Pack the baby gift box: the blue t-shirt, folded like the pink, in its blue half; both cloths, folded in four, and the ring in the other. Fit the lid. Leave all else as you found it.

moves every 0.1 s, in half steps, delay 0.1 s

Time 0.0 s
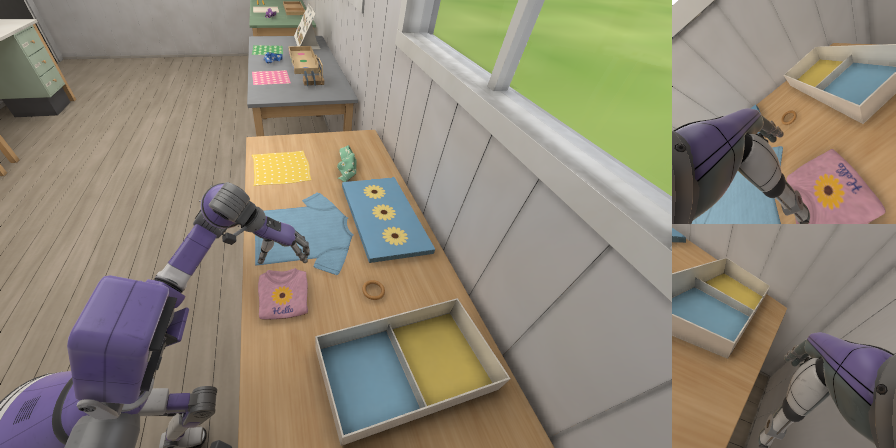C544 R498668261500600500599500510096t515488623i521606624m504606625r487607622e447669207 L476666388500600500401500490096t515512623i521394624m504394625r487393622e418670428

hold
R500496500 L500496500
R498488500e504494503 L498488500e508496497
R498478500e505488505 L498478500e512490496
R498468500e501476504 L498468498e509480495
R498460498e499468504 L498460498e507472493
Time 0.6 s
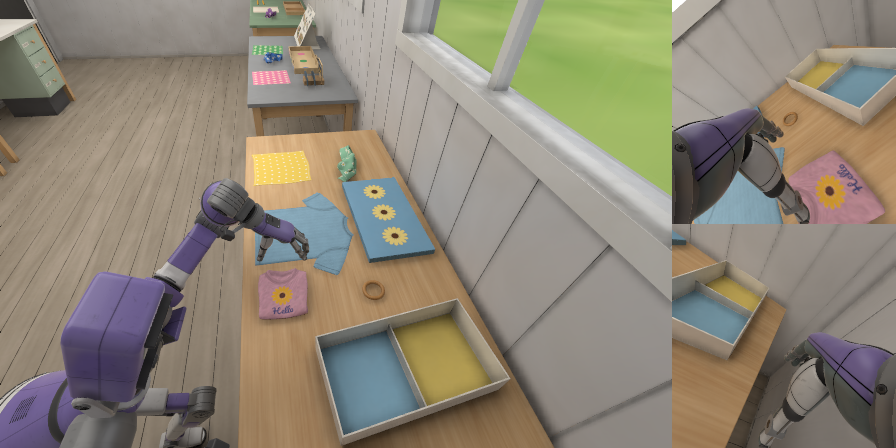C544 R498665261500600500599500510096t515488623i521606624m504606625r487607622e448667208 L475663388500600500400500490096t515512623i521394624m504394625r487393622e419668427

R498452500500500498500e499460508 L498452500e507464491
R498446500e499456510 L498446500500500498500e509460489
R500454500e497458506 L498454500e505464491
R500458500e494458503 L500460500e501462494
R500456500e492456503 L502458500e499458494
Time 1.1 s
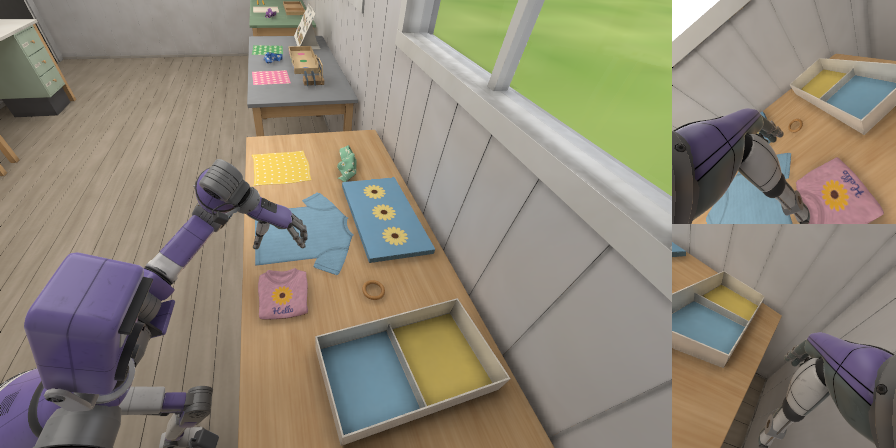C544 R497652261501600500599499510096t515488623i521606624m504606625r487607622e447657210 L475650388501600500401501490096t515512623i521394624m504394625r487393622e421659425

R500454500e492454503 L500454500e497456494
R500458500e492456503 L500456500e497458494
R500462500e494460503 L500460500e499462494
R500460500e494458503 L500460500e499462494
R500456500e492456503 L500456500e497458494
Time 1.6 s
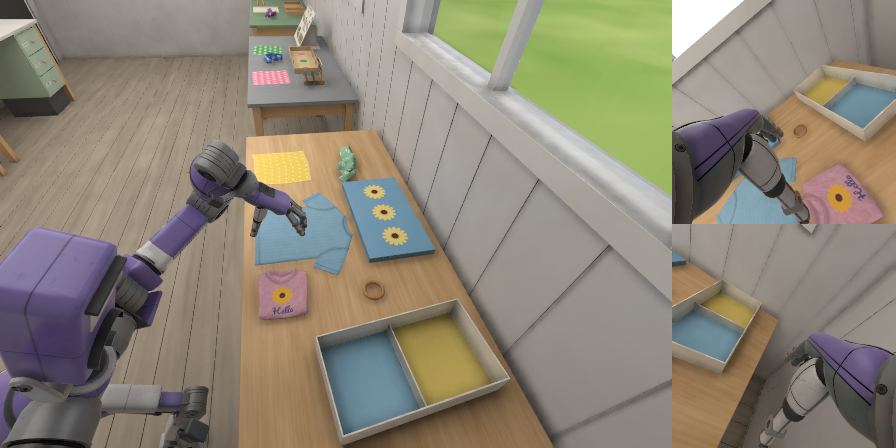C544 R497640261501600500599499510096t515488623i521606624m504606625r487607622e446645211 L475638388501600500400501490096t515512623i521394624m504394625r487393622e420648424

R500462500e494462503 L500462500e497462494
R500464500e497464504 L502464500e499466494
R502466500e496466503 L502468500e497468496
R502464500e496462503 L500464500e497464496
R500456500e495458505 L500456500e499458496
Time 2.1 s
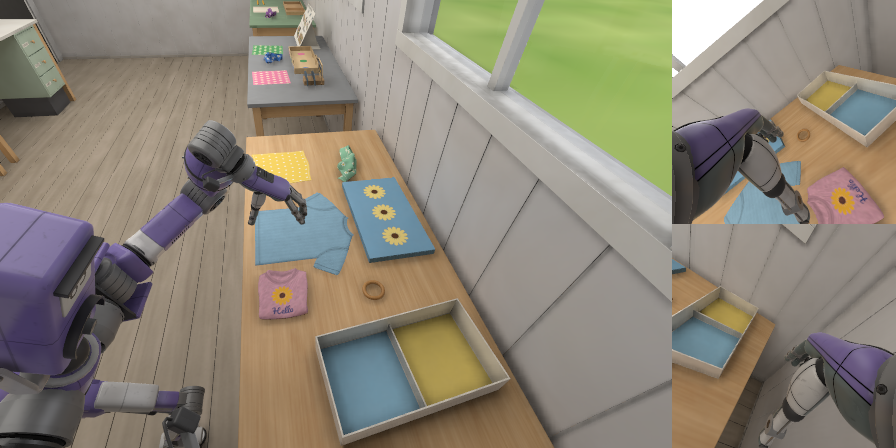C544 R497630261501600500599499510096t515488623i521606624m504606625r487607622e444635212 L475629388501600500401501490096t515512623i521394624m504394625r487393622e420639422

R500458500e494458503 L500458500e497458494
R500464500e496464503 L502466500e497464496
R502464500e496464503 L502464500e497462496
R502460500e497460504 L502458500e497458496
R500458500e497458504 L500458500e499458494
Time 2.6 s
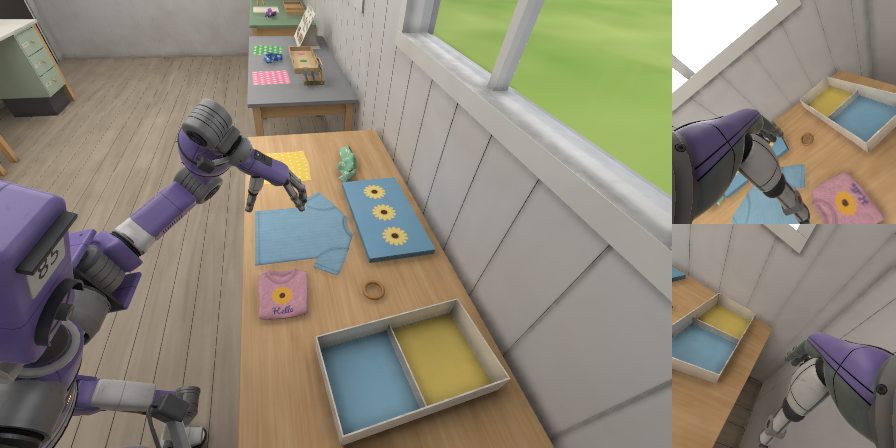C544 R498620261501600500599499510096t515488623i521606624m504606625r487607622e443625213 L475618388501600500401501490096t515512623i521394624m504394625r487393622e419628421

R500462502e497462504 L500462500e499462496
R502464502e499464504 L500464500e499464496
R502466500e498464502 L502466502e498464498
R502472500500500502500e496466499 L502472502500500502500e494466501
R500482500e496476499 L500482500e496476501
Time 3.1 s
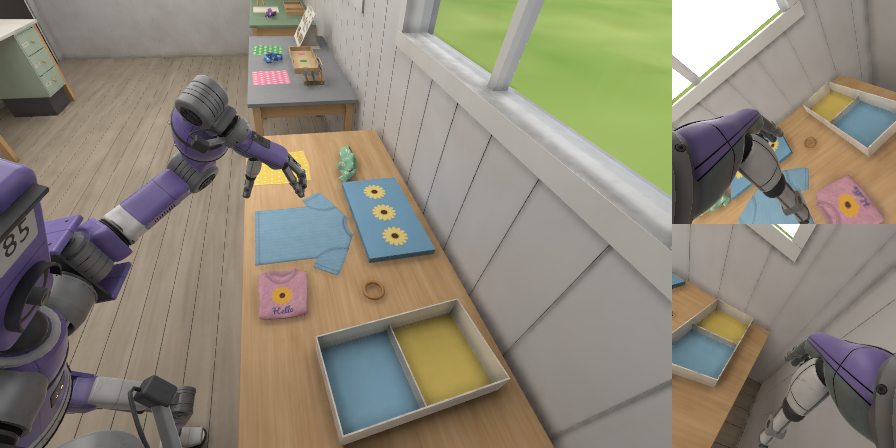C544 R498610261501600500599499510096t515488623i521606624m504606625r487607622e442614214 L476608388501600500400501490096t515512623i521394624m504394625r487393622e419618420

Re500490502 L500492500
hold
R502498500
hold
L500498500
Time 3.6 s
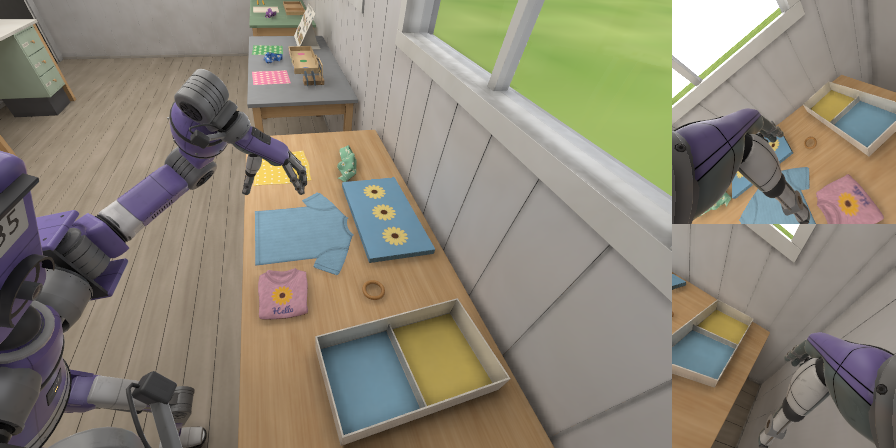C544 R498609261500600500599500510096t515488623i521606624m504606625r487607622e442612214 L476607388500600500401500490096t515512623i521394624m504394625r487393622e418615420

hold
B500501500
B500503500
B500506501
B500509501
B500511501
B500514501
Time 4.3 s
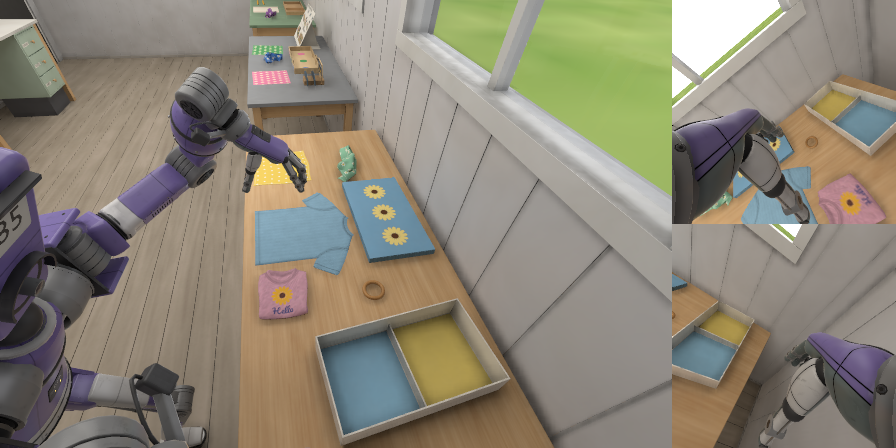C544 R498608263500600500599500510096t515488623i521606624m504606625r487607622e442612216 L475606390500600500401500490096t515512623i521394624m504394625r487393622e418615422

B500517502
B500519502
B499521502
B499524502
B500526503
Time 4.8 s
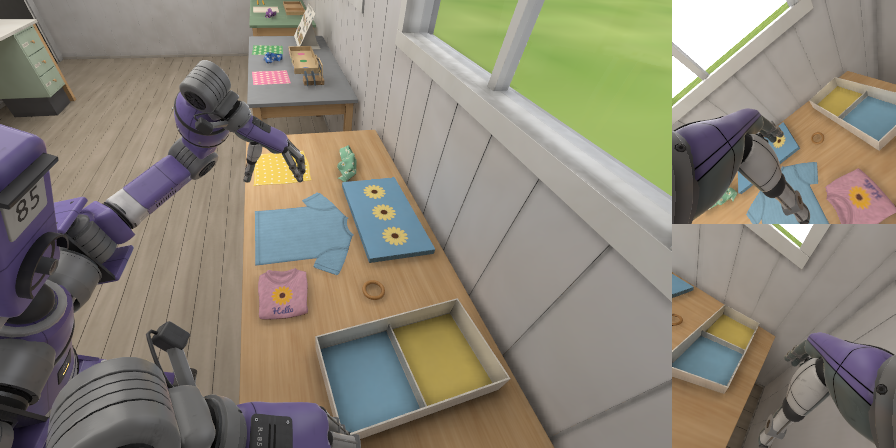C544 R497608273500600500599500511096t515488623i521606624m504606625r487607622e442612226 L474606400500600500401500489096t515512623i521394624m504394625r487393622e416615432

B500528503
B500530503
B499532503
R498498500 B499534503
B500535504
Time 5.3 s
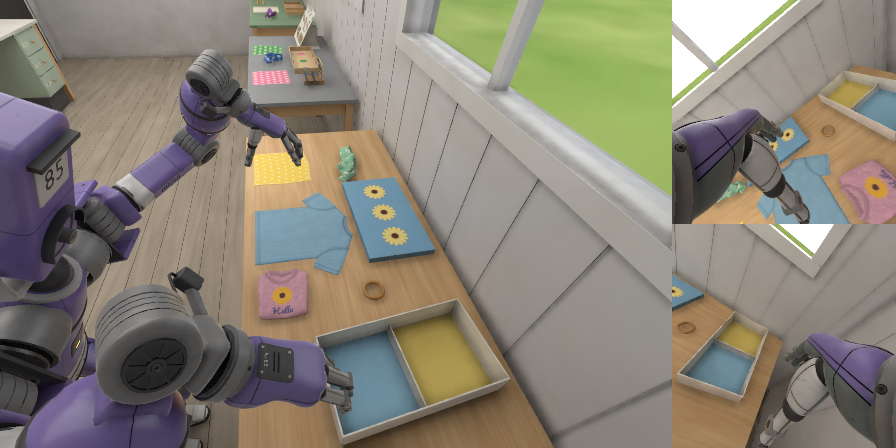C544 R496608290500600500599500512096t515488623i521606624m504606625r487607622e441612242 L471606416500600500401500488096t515512623i521394624m504394625r487393622e413615448

B500537504
B500538504
B499539503
B499539504
B499540504
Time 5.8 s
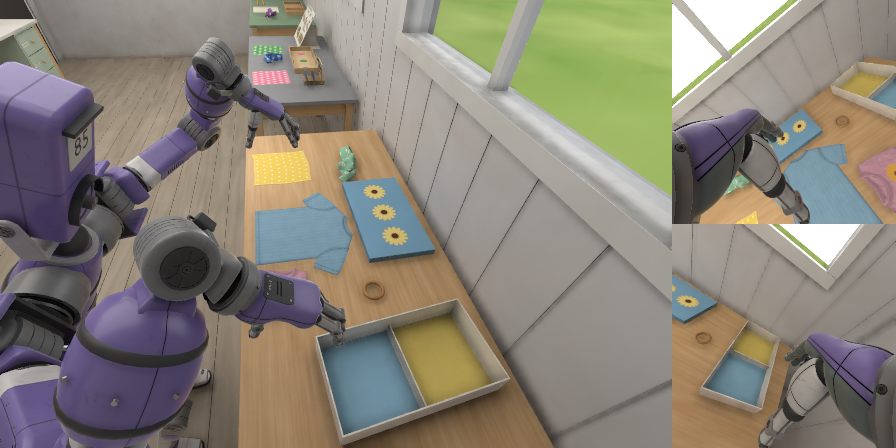C544 R494608311500600500599500513096t515488623i521606624m504606625r487607622e439612262 L467606437500600500401500487096t515512623i521394624m504394625r487393622e409615468

B500541504
B500541504
B499542504
B499540504
B499540504
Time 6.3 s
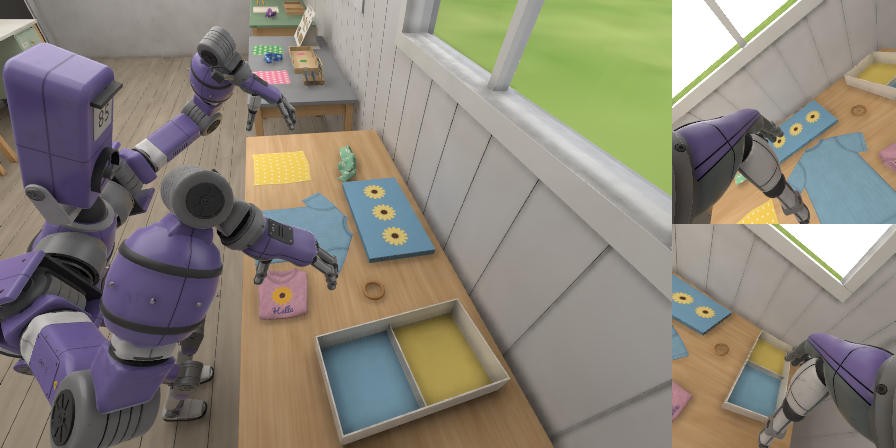C544 R491608335500600500599500515096t515488623i521606624m504606625r487607622e437612285 L463607461500600500401500485096t515512623i521394624m504394625r487393622e404615490

B500539504
B500539504
B500539504
B499537504
B499535504
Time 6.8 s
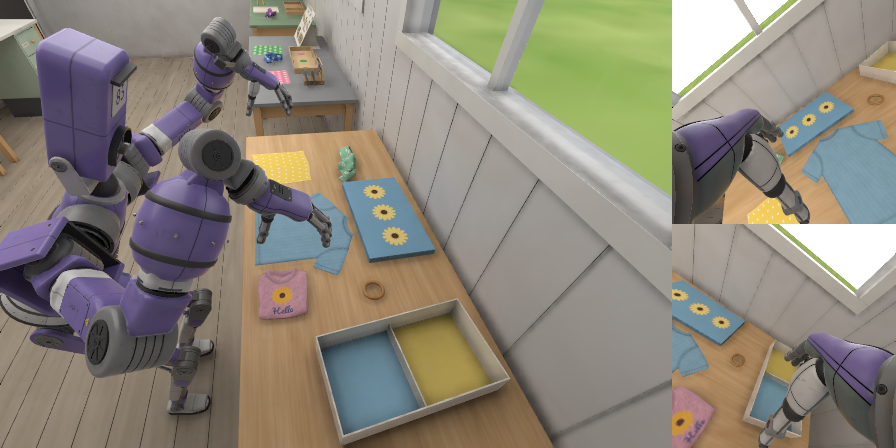C544 R489608358500600500599500516096t515488623i521606624m504606625r487607622e435612307 L458606483500600500401500484096t515512623i521394624m504394625r487393622e399615512

B499535503
B500533503
B500532503
B500530503
B500528503
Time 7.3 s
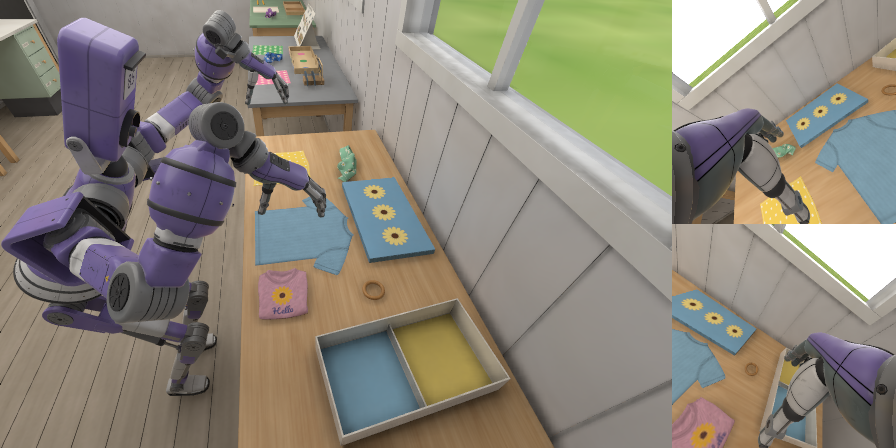C544 R486608377500600500598500518096t515488623i521606624m504606625r487607622e433612326 L454606502500600500402500483096t515512623i521394624m504394625r487393622e394615530

B500525503
B499523502
B499520502
B500518502
B500516502
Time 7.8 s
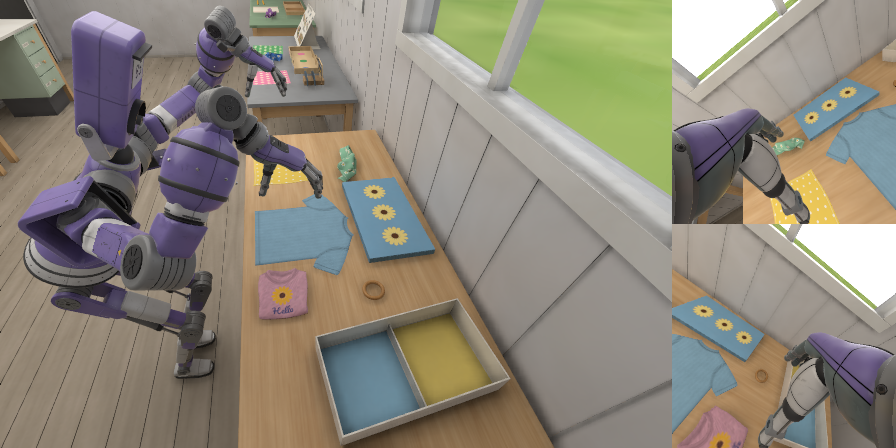C544 R483608392500600500598500518096t515488623i521606624m504606625r487607622e432612340 L450606516500600500402500482096t515512623i521394624m504394625r487393622e391615543

B500513501
B500510501
B500508501
B500505501
hold
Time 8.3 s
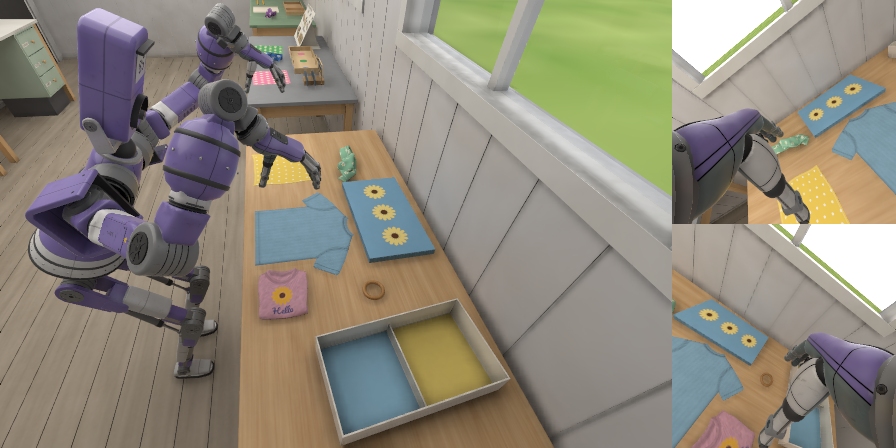C544 R482608399500600500598500519096t515488623i521606624m504606625r487607622e431612347 L449606523500600500402500481096t515512623i521394624m504394625r487393622e389615550

hold
hold
L501506492500504500500t500495501i500505501m500505500r500505500
L500514484500508500500t500490501i500510501m500511500r500511500e493504505
L501522474500512500500t500489501i500512501m500512500r500512500e487502508
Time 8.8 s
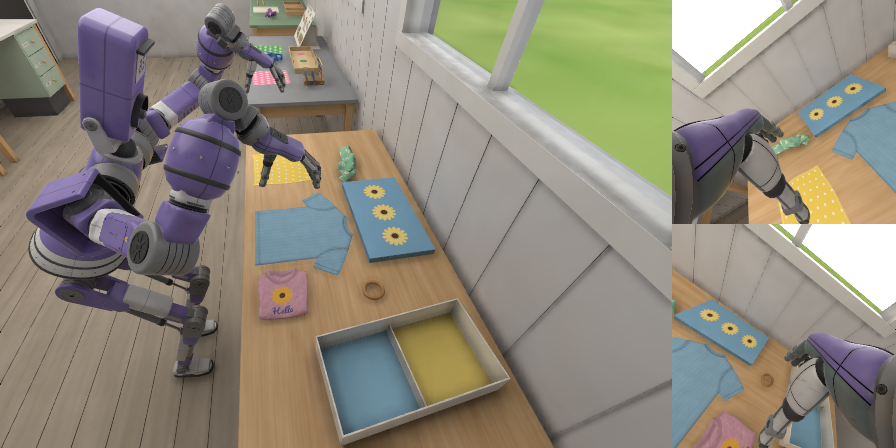C544 R482608399500600500598500519096t515488623i521606624m504606625r487607622e431611347 L449607523500600500402500482096t515511623i521396625m504395625r488394622e389616551

L500526466500514500500t500487500i500512500m500512500r500512500e483496508
L500534456500518500500t500488500i500511500m500512500r500512500e481502511
L499542446500524500500t500488500i500511500m500512500r500512500e485502508
L500550437498528500500t500487500i500511500m500512500r500512500e495510505
L501556431498530500500t500489500i500511500m500512500r500512500e504518501
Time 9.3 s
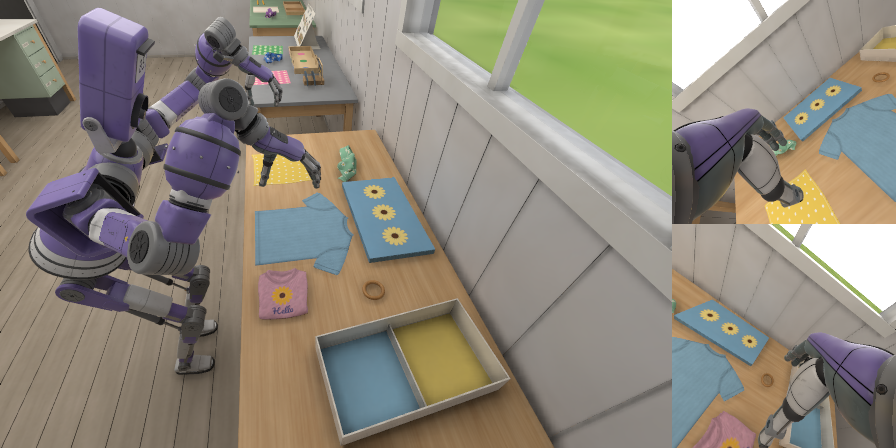C544 R482608399500600500598500519096t515488623i521606624m504606625r487607622e431612347 L449615513500600501400500497061t515491624i521415626m504415625r488415622e385616553

L501558427498532500500t500490500i500506500m500507500r500505500
L500560423500532500500t500498500i500506500m500505500r500505500
L500560423500532500500t500498500m500503500r500503500
L502560423498534500500t500498500m500501500r500503500
L502558425498532500500t501489498i500506499m500504499
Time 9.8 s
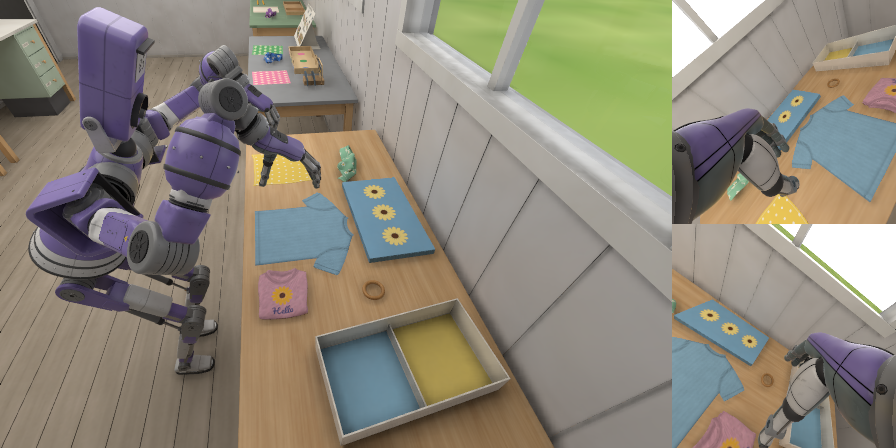C544 R482608399500600500598500519096t515488623i521606624m504606625r487607622e431611347 L448630493500600501403500526038t515480624i521428626m504427625r488427622e389622552

L500558425498532500500t500499500i500501500m500501500
L500558425500532500500t500501500i500499500
L500560425500534500500
L500560425500534500500
L500560423498532500500
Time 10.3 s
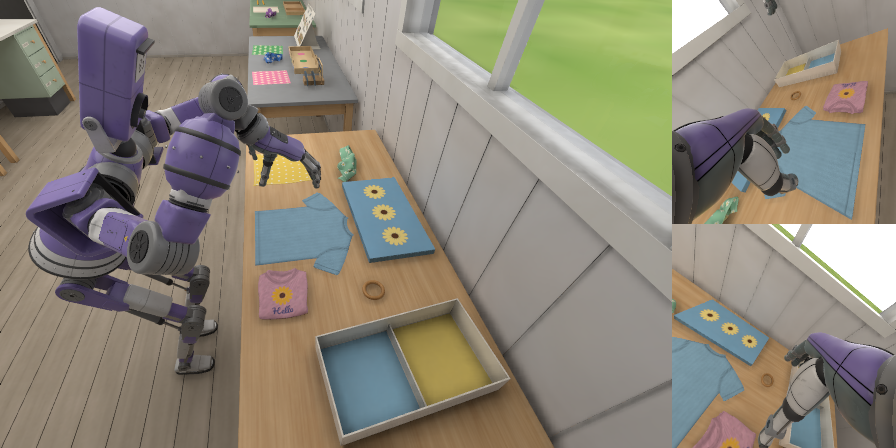C544 R482608399500600500598500519096t515488623i521606624m504606625r487607622e431611347 L449646473500600501416499554033t515477624i521429625m504429625r488428622e398630547

L502562423498532500500
L502560423498532500500
L500560423500532500500
L500558425500532498500
L500560423500534498500
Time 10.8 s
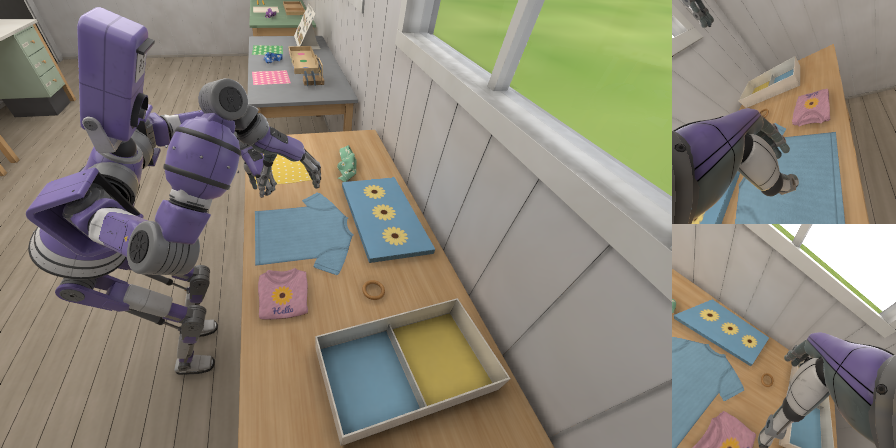C544 R482608399500600500598500519096t515488623i521606624m504606625r487607622e431611347 L449662453499600500435499576033t515477624i521429625m504429625r488428622e408640537

L500560425500534500500
L500560425498532500500
L501558427498530500500
L501554433500528498500e524524450
L501544443500524498500
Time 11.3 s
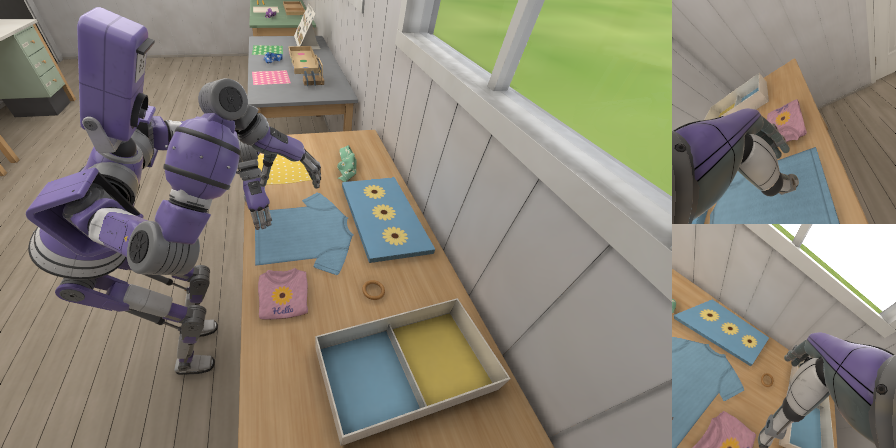C544 R482608399500600500598500519096t515488623i521606624m504606625r487607622e431611347 L448678433499600500461500592033t515477624i521429625m504429625r488428622e416650522

L500538452500522500500
L501530460498518500500
L500524470498512500500
L499516480500508498500
L501508490
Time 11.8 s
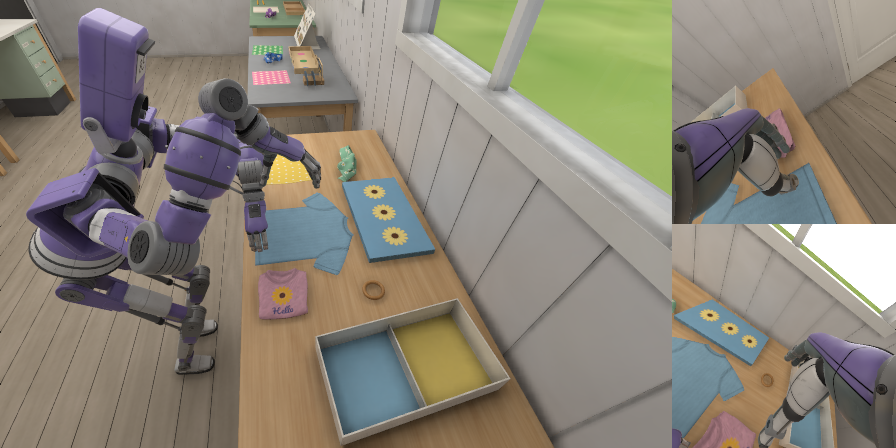C544 R482608399500600500598500519096t515488623i521606624m504606625r487607622e431612347 L449688421499600500479500598033t515477624i521429625m504429625r488428622e420654512

L499502496500502500500
hold
L500500500
L500500500
L496500499 B502500500
L490500497 B505500500
